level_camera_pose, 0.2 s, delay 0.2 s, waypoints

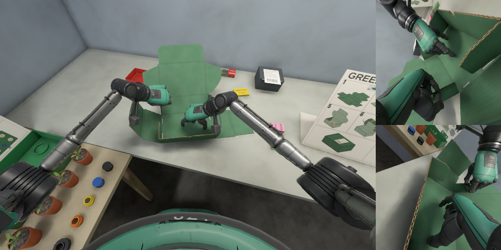R 25 553 388, 3 99 12, -98 0 21, 55, tips 13 0 124, 15 97 125, 6 44 73, -9 41 64, -22 39 58. L -119 495 468, -14 85 51, -99 -7 -15, 0, tips 17 -37 106, 19 -51 108, 7 -43 66, -10 -41 58, -21 -41 53. Base. Head 1 51. Camera 569, 0 81 58, 100 0 0
R506638347503599512402500521055t500500500i500500500m500500500r500500500l500500500 L470624367486585551401493485000t500500500i500500500m500500500r500500500l500500500 B500500500 E500500

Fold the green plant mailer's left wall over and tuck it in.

R507642347507599511402504521055t502500500i499498501r500500498 L471630357485578561401492485000t503483488i505519484m500499498r500499499 E502498
